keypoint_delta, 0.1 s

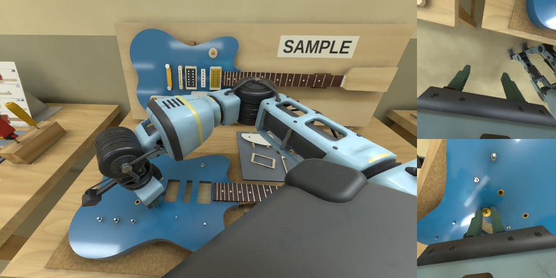R -157 399 159, 0 100 0, -77 0 64, 19. L -465 273 -92, 0 100 -1, 100 0 -8, 70. Base. Head -32 45. Camera 1304, 0 71 71, 100 0 0

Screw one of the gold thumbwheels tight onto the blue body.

R499502500510500494494500506 L500500500495500501504500500 B500500500 E501500
